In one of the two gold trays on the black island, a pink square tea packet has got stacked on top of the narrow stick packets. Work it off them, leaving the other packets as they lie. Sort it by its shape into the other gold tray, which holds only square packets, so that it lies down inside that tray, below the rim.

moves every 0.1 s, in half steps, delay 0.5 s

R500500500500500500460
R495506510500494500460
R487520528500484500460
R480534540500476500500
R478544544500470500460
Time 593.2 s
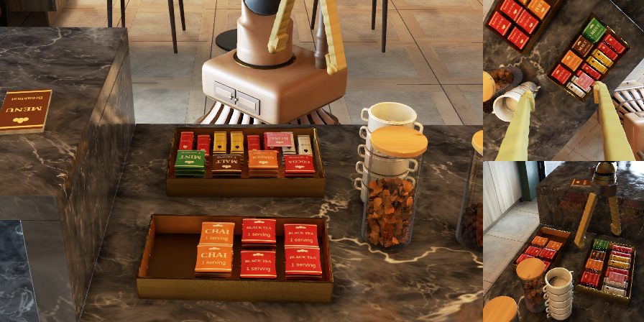C531 R535639589500600500429500571140

R479552546500466500460
R481556544500466500464
R480558540500466500500
R481562536501466501500
R484564533501466501500
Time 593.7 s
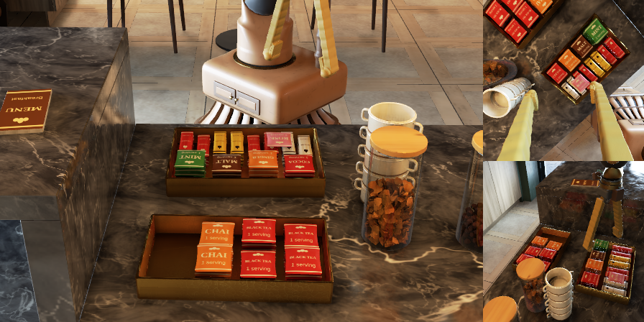C531 R531644595500600500421500561120

R486566529500466500500
R487568525500466500500
R490570522500466500500
R491568519500470500500
R492562515500478500500
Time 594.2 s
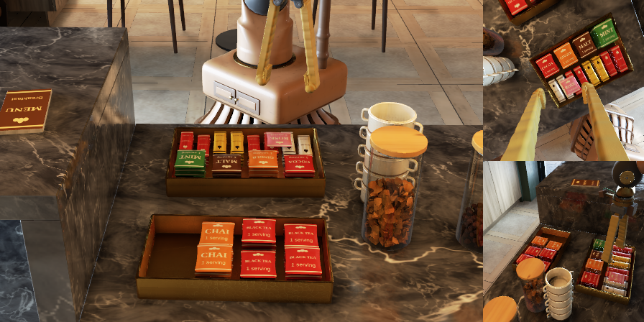C531 R526660605500600500405500533084

R495552510501488501500
R497536506
R498520504499498501500
hold
R500500500
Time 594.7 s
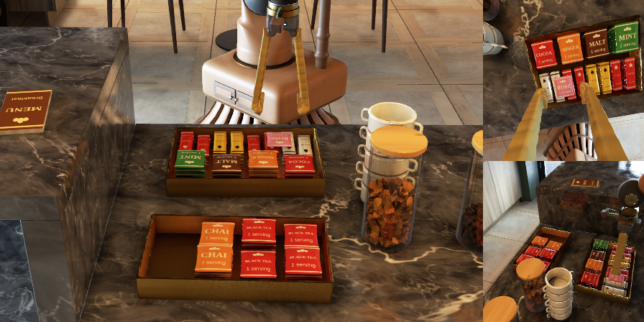C531 R523679611501600500400501503080

hold
hold
R503512500
R507530499
R507544499
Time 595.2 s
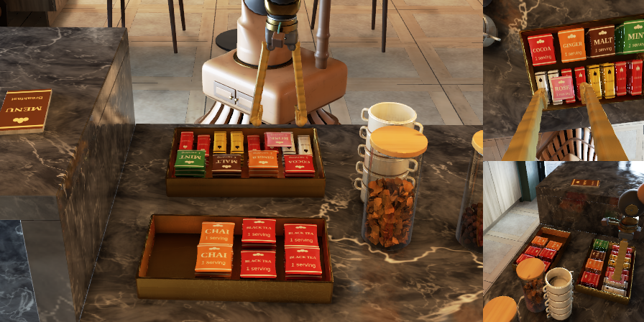C531 R523686613500600500400500499080

R503546500
R501540501
R500530500
R500516500
hold
hold
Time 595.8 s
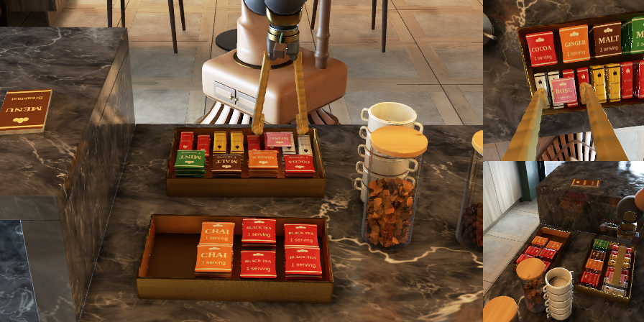C531 R524692612500600500400500499080

R500498500500500500478
hold
hold
hold
hold
hold
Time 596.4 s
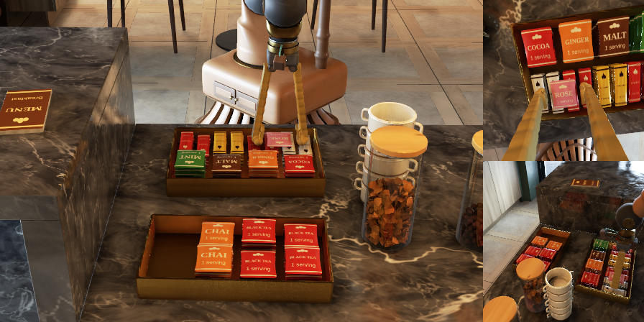C531 R524698612500600500400500499080

hold
hold
hold
hold
R500484500
R500466500
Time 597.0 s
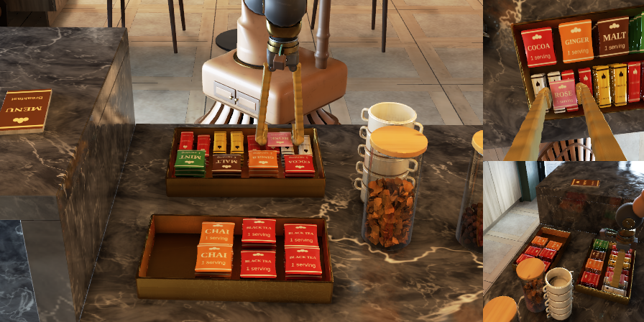C531 R524698612500600500400500499060

R500454500
R500452500
R500458500
R499466501
R500482500
hold
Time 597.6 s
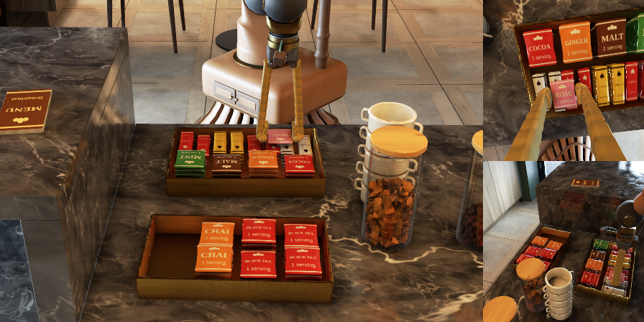C531 R524694612500600500400500499058

hold
hold
R490492480500510500500
R477486456500520500500
R465484437500528500500
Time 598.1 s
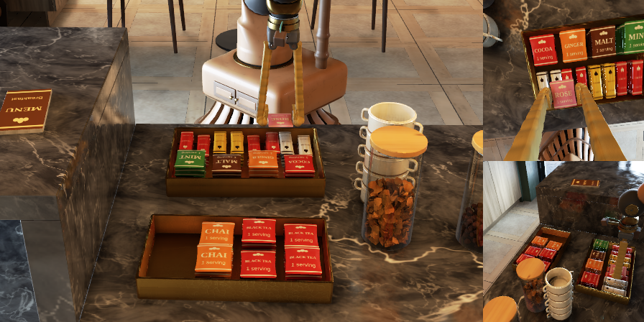C531 R524685612500600500400500499058

R458484427500534500500
R457486420500536500500
R456490418500536500500
R455492420499538501500
R456494418499538501500
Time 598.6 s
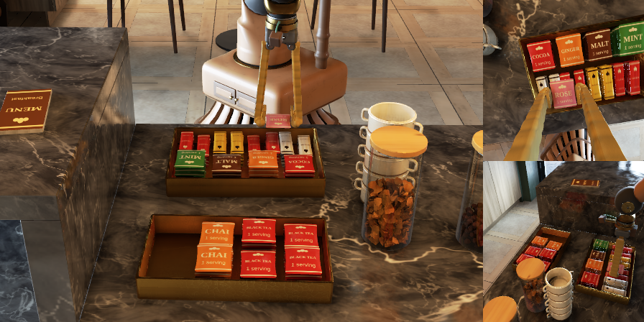C531 R522684609500600500400500504058

R456496418499536501500
R455498420499536501500
R456500418496536501500
R456502418496536501500
R456500421499536501500
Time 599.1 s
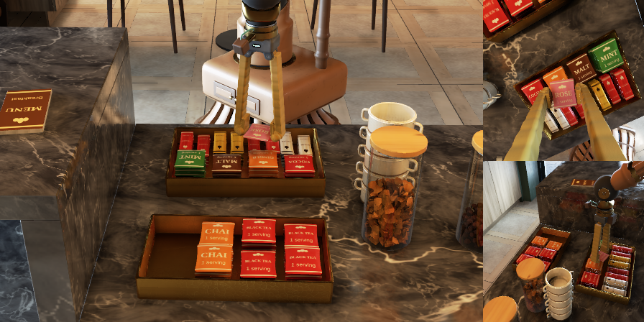C531 R510680587500600501408500539058

R456502418499536501500
R456504418499536501500
R456506418499536501500
R456506418496536501500
R457508420496536501500
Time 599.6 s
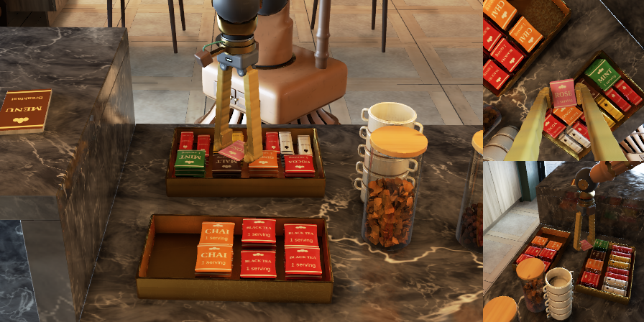C531 R498680565501600501426500567058

R457510420499536501500
R456512418499538501500
R455512420499538501500
R456514421497536500500
R463518429497532500500
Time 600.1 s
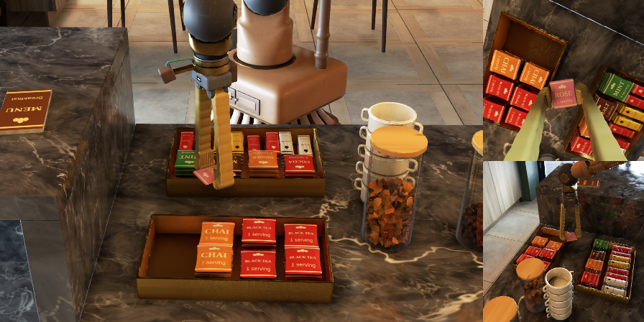C531 R487681543500600501453499588058

R468514437497528503500
R476512452497520503500
R482508468499514501500
R491504484
R497500494497502500500
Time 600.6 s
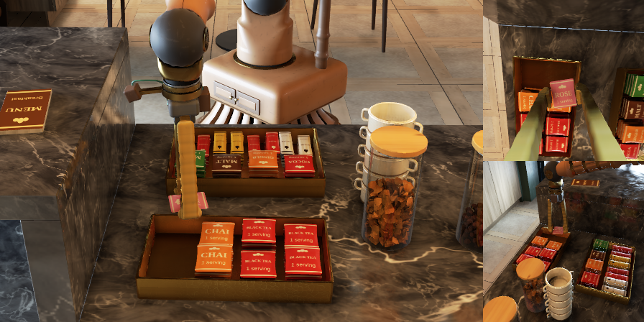C531 R475684522501600501485499599058

R500500500
hold
R501504501
R500518506
R500538508
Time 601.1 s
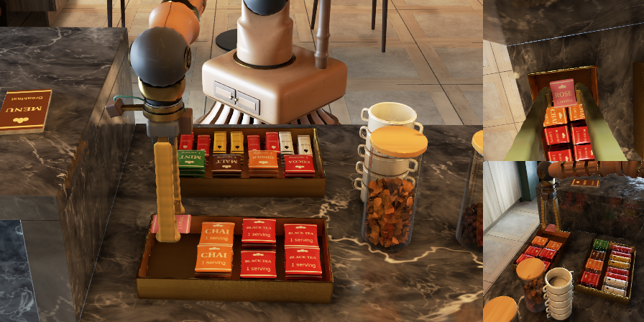C531 R469687511500600501502499600058

R498556507
R500564503
R499562501
R500554500
R500538500
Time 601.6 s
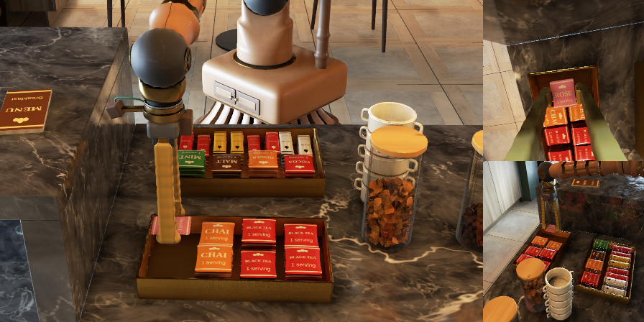C531 R469688511500600500502500600058

R500524500500500500513
R500512500
hold
hold
hold
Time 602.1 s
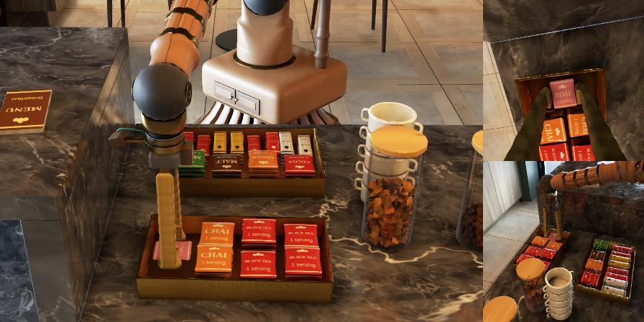C531 R469704512500600500502500600058

hold
hold
hold
R500478500
R500454500
